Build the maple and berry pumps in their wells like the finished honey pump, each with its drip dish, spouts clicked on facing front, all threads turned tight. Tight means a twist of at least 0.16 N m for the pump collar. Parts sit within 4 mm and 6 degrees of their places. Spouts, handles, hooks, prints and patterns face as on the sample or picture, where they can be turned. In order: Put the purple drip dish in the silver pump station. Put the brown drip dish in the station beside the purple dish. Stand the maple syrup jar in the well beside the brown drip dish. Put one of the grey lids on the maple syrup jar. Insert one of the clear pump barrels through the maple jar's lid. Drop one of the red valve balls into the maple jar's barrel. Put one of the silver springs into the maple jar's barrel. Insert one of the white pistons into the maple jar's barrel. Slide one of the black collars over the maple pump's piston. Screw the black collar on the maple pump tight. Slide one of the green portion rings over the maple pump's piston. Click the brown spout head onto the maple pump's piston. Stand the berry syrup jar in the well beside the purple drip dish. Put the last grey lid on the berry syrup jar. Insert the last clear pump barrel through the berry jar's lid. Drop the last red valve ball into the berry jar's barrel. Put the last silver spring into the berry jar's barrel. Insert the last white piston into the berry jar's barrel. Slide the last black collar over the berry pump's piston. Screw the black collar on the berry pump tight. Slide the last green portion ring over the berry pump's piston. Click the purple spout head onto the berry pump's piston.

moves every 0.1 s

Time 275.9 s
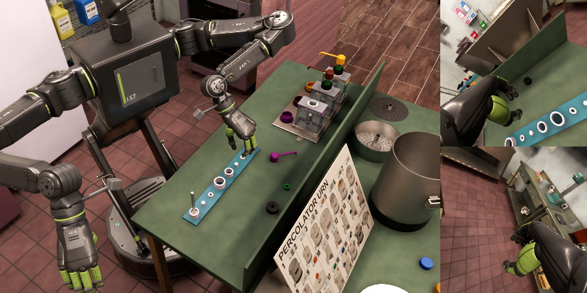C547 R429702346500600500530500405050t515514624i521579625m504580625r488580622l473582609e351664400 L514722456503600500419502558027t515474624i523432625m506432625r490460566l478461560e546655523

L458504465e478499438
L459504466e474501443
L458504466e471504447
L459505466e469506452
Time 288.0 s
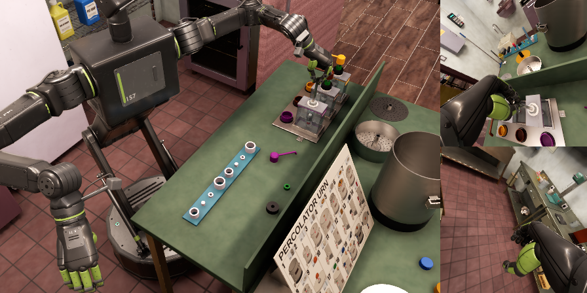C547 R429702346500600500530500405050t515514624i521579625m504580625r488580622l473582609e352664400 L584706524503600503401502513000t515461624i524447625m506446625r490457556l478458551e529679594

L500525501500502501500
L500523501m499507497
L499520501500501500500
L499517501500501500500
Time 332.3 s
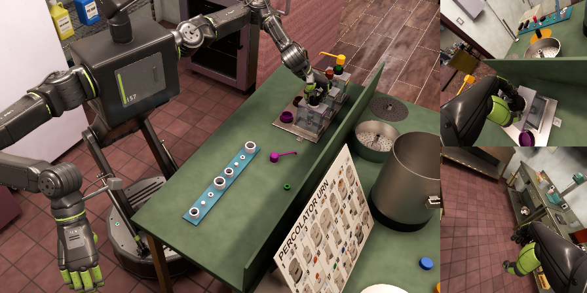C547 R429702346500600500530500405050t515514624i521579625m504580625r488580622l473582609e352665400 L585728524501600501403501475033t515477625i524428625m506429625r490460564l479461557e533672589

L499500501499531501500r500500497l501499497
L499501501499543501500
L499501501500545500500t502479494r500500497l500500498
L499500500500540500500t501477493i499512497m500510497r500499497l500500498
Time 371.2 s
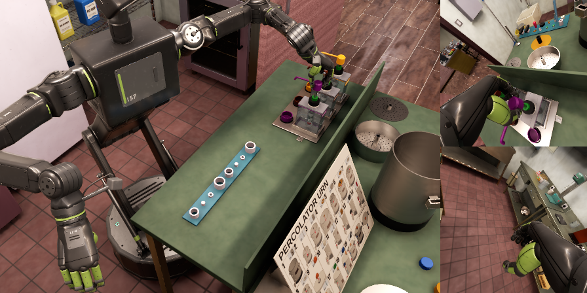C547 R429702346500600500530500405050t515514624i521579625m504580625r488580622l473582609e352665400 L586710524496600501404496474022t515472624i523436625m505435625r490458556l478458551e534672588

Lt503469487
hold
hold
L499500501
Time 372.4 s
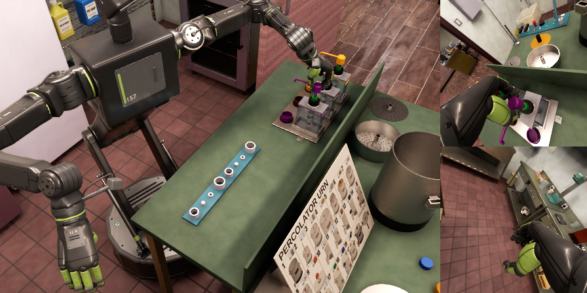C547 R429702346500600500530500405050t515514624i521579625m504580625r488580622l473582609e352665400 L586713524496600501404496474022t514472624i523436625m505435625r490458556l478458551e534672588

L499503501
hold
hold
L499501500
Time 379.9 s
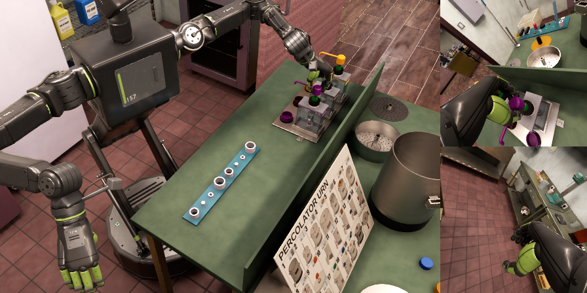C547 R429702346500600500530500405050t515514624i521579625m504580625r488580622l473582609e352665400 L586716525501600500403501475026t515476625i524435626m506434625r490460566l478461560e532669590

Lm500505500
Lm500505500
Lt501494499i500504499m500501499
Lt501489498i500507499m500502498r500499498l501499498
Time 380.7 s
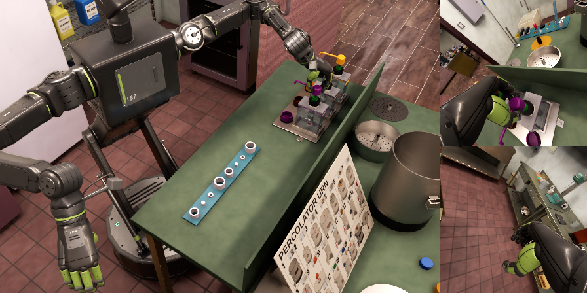C547 R429702346500600500530500405050t515514624i521579625m504580625r488580622l473582609e352665400 L586716524501600500403501475025t515476624i524436626m506437625r490460563l479460556e532669590

Ll500500498
Lt501493499r500499497l500499498
hold
L498499501500499500500
L498499501500497499500
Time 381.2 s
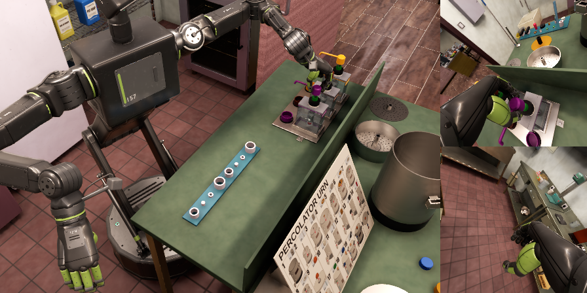C547 R429702346500600500530500405050t515514624i521579625m504580625r488580622l473582609e352665400 L586716525501600500403501475025t514477625i524437626m506437625r490459559l479459554e532669590

L498499500499497499500
L498499501499498499500
L498499501
L498499501500499500500t501494499i499503499m500502499r500499499
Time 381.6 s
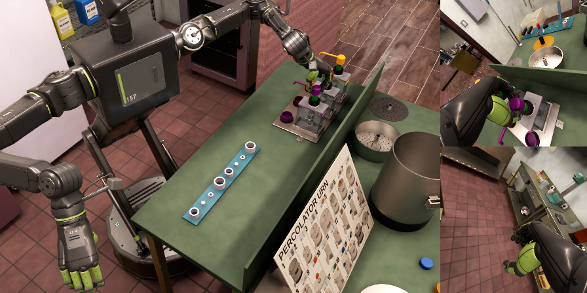C547 R429702346500600500530500405050t515514624i521579625m504580625r488580622l473582609e352665400 L586716525502600500404502471025t514477625i524437626m506437625r490459559l479459553e532669590

Lt500498500i500501500m500501500r500499500
Lt500501500i500499500m500499500r500501500
Lt500503500i500497500m500497500r500501500
Lt500505500i500495500m500495500
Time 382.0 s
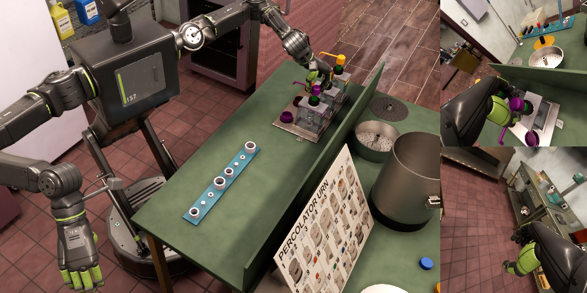C547 R429702346500600500530500405050t515514624i521579625m504580625r488580622l473582609e352665400 L586716525502600500404502471029t514479625i524434626m506435625r490460559l479459553e533669590

Lt501507500i500488500m500490500r500500502l500500502
Lt501502500i500491500r500501503l500500503
Li500495500r500500505
Lr500500504
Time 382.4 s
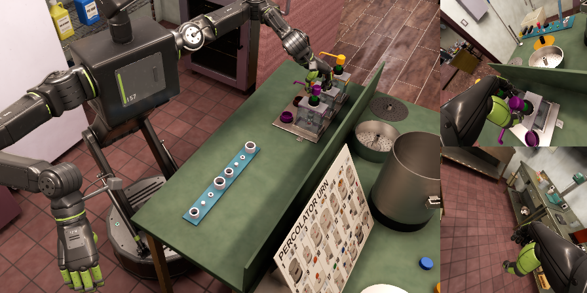C547 R429702346500600500530500405050t515514624i521579625m504580625r488580622l473582609e352665400 L586716525502600500404502471042t515482625i524425626m506426625r490460563l478459556e533669590

Lt500499500r500499503l500500502
Lr500500502
hold
Ll500501501
Ll501501502
hold
L500498500
L500493500
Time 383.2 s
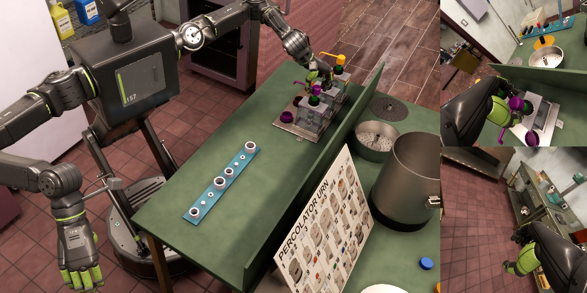C547 R429702346500600500530500405050t515514624i521579625m504580625r488580622l473582609e352665400 L586716525502600500404502471041t515481625i524425626m506426625r490460566l479461560e533670589

L498486500
L494477494500502500500
L489471486500504500500t500504500i500495500m500495500
L481473474500507500500
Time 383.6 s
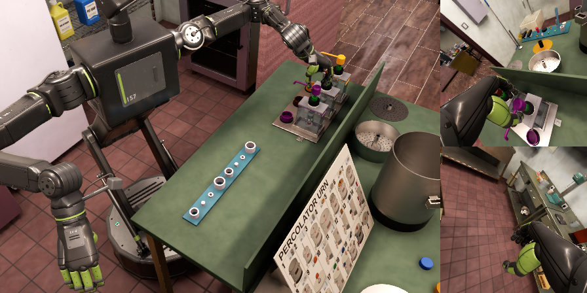C547 R429702346500600500530500405050t515514624i521579625m504580625r488580622l473582609e352665400 L584707522502600499404502473042t515482625i524425626m506425625r490460566l479461560e535672587

L474480465500509500500
L472487462500510500500
L472492462501510500500e517518464
L471494462501511500500e514500469
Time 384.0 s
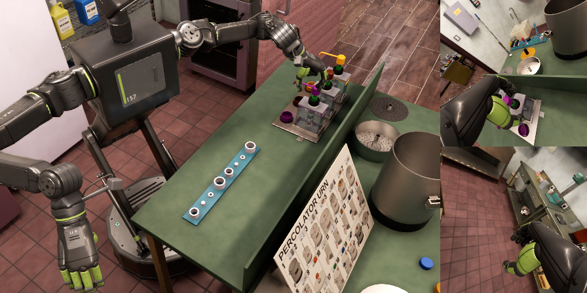C547 R429702346500600500530500405050t515514624i521579625m504580625r488580622l473582609e352665400 L572701506502600500401502487050t515485625i524421626m506421625r490460566l479461560e542683573

L471494462500511500500e512489472
L470494461499511501500e511486472
L470494460500511501500e511485468
L470494460500511500500e509485464
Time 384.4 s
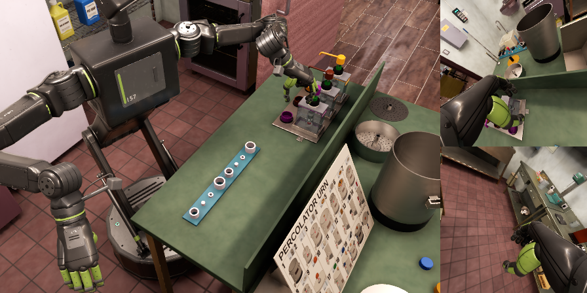C547 R429702346500600500530500405050t515514624i521579625m504580625r488580622l473582609e352665400 L560699488502600500400502504050t515485625i524421626m506421625r490460566l479461560e548678560

L470495460500511500500e508488463
Re500501500 L470496461499511501500e505486463
L472498463499510501500e502481468
L476500469500509500500e500482471
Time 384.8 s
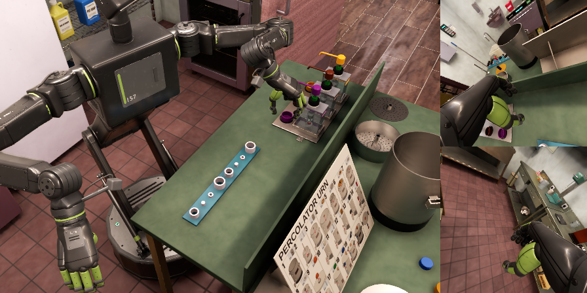C547 R429702346500600500530500405050t515514624i521579625m504580625r488580622l473582609e352665400 L547697471501600500402501520050t515485625i524421626m506421625r490460566l479461560e550671544

L481504476500507500500e499486478
L488506485499504501500e499493487
L494507493499502501500e499496494
L498505498
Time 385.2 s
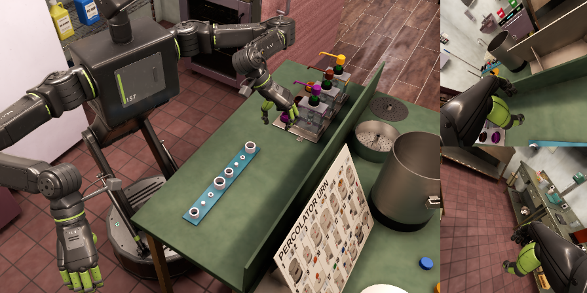C547 R429703346500600500530500405050t515514624i521579625m504580625r488580622l473582609e351665400 L542699463501600500404501527050t515485625i524421626m506421625r490460566l479461560e550667538

hold
hold
L500499502
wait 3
L501499502
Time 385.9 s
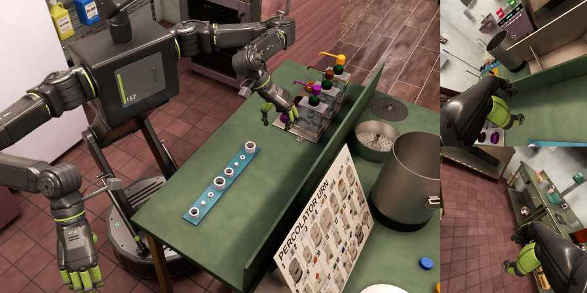C547 R429702346500600500530500405050t515514624i521579625m504580625r488580622l473582609e351665400 L541701462501600500404501527050t515485625i524421626m506421625r490460566l479461560e550667538

hold
hold
hold
hold
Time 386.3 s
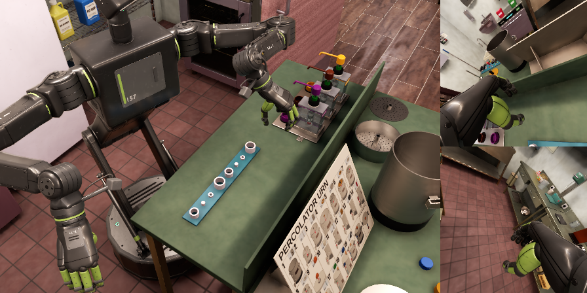C547 R429702346500600500530500405050t515514624i521579625m504580625r488580622l473582609e351665400 L542701463501600500404501527050t515485625i524421626m506421625r490460566l479461560e550667538

hold
hold
hold
hold
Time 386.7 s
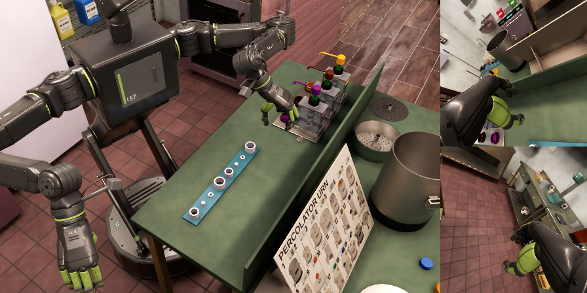C547 R429702346500600500530500405050t515514624i521579625m504580625r488580622l473582609e352665400 L542701463501600500404501527050t515485625i524421626m506421625r490460566l479461560e550667538

done
